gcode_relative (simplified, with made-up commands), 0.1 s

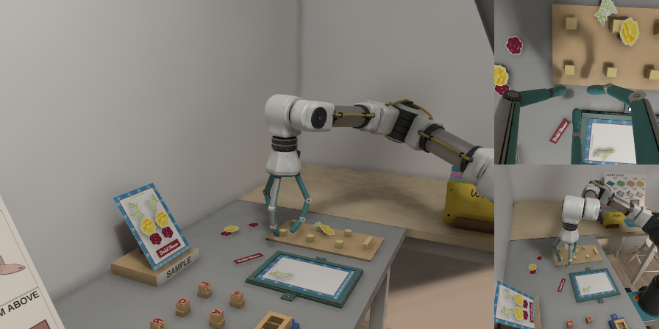R 660 -59 46, 4 -1 -100, -92 38 -4, 40, tips 0 -26 200, 23 13 199, -23 13 199. Base. Camera 164 818 464, 55 -80 -24, -83 -56 -1

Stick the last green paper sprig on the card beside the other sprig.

G91 G1 X-4.9 Y-25.7 Z1.2 A0.1 B0.3 C0.2 S39.2
